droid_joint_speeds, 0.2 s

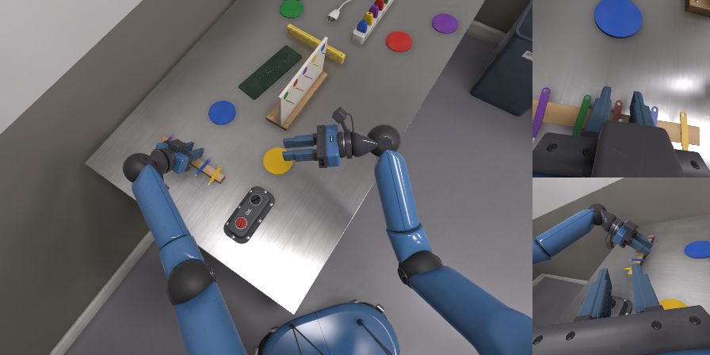R joints -1 27 95 69 -80 138, 639 -4 187, 32 92 -22, 91 -36 -20, 29. L joints 13 56 35 41 -73 -70, 799 237 35, 43 -54 -72, -78 -63 1, 28. Torso joints 590. Base. Camera 295 127 934, 36 -7 -93, -30 -95 -4

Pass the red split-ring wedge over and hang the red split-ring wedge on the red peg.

[0.00, 0.00, -0.01, 0.00, 0.00, 0.00, 0.69, -0.03, 0.12, -0.35, 0.04, 0.19, -0.13, 0.70, 0.000, 0.000, 0.000, 0.00]
